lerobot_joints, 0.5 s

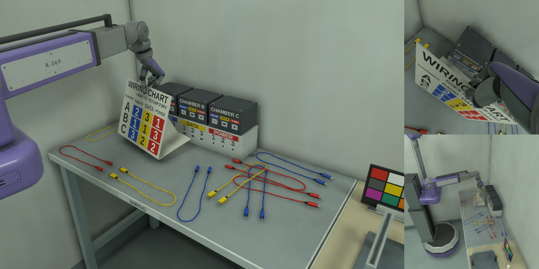R joints -17 92 113 -4 -77 18, 648 189 1001, -37 1 -93, 93 -1 -37, 0, tips 15 40 122, 25 52 120, 6 52 123, -8 28 66, -17 31 57. Torso joints 714. Base. Camera -43 -806 1423, 62 63 -46, 70 -71 -2
{"j1.pos": -16.8, "j2.pos": 91.5, "j3.pos": 112.9, "j4.pos": -4.3, "j5.pos": -76.8, "j6.pos": 18.1, "grip.pos": 0, "thumb_x.pos": 15.4, "thumb_y.pos": 39.8, "thumb_z.pos": 121.6, "index_x.pos": 24.6, "index_y.pos": 52.0, "index_z.pos": 120.4, "middle_x.pos": 6.3, "middle_y.pos": 51.5, "middle_z.pos": 123.3, "ring_x.pos": -7.9, "ring_y.pos": 28.4, "ring_z.pos": 65.6, "little_x.pos": -17.0, "little_y.pos": 31.0, "little_z.pos": 57.0, "t1.pos": 713.6, "forward.pos": 0.0, "left.pos": 0.0, "turn_left.pos": 0.0}

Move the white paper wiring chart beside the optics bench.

{"j1.pos": -8.8, "j2.pos": 93.0, "j3.pos": 69.3, "j4.pos": -4.4, "j5.pos": -78.5, "j6.pos": 16.6, "grip.pos": 0, "thumb_x.pos": 20.4, "thumb_y.pos": 71.5, "thumb_z.pos": 103.6, "index_x.pos": 19.9, "index_y.pos": 38.2, "index_z.pos": 114.7, "middle_x.pos": 4.1, "middle_y.pos": 33.6, "middle_z.pos": 112.8, "ring_x.pos": -7.9, "ring_y.pos": 28.4, "ring_z.pos": 62.6, "little_x.pos": -16.7, "little_y.pos": 31.3, "little_z.pos": 57.1, "t1.pos": 713.6, "forward.pos": 0.0, "left.pos": 0.0, "turn_left.pos": 0.0}
